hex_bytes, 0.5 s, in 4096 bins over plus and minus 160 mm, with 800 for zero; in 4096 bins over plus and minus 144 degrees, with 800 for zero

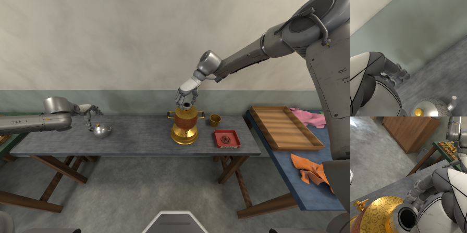R 65 430 502, 1 100 0, -91 0 -42, 49, tips 13 18 134, 25 84 136, 7 84 136, -11 83 132. L -482 553 500, 0 100 0, -3 0 -100, 104, tips 9 10 133, 25 -111 135, 7 -113 135, -12 -113 132. Base. Head 0 46. Camera 684, 0 72 69, 100 0 0

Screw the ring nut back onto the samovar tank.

80380D803800801864B3380F9167CB7F47777E18007C87E98007D68007FC7FE804800800800000800800800800800800800800800800800800800800800800800
